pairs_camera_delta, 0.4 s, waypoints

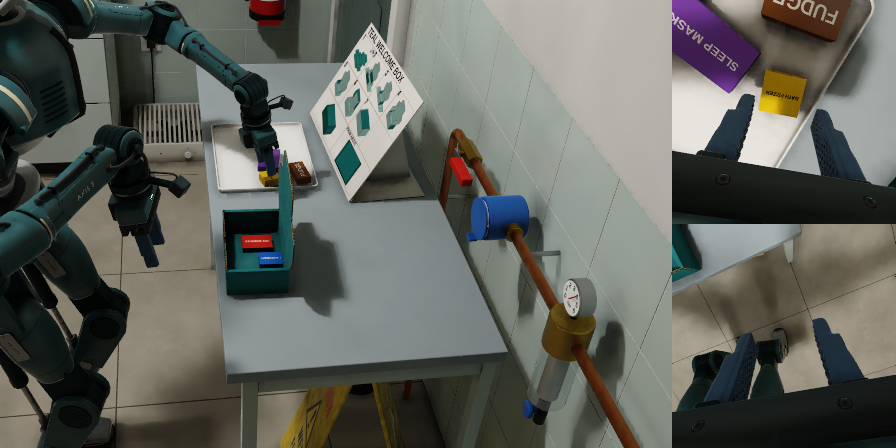R -310 43 1434, 14 79 60, 1 60 -80, 50. L -166 -143 2002, 10 73 67, 44 57 -69, 51. Base. Camera 1948, 7 -79 -60

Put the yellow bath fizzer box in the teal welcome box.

R: position x=+0 y=+0 z=+0 | L: position x=+6 y=+23 z=+23 rotation rx=+0.0 ry=-0.4 rz=-0.5 | base forward=+0 left=+0 turn_left=+0.0
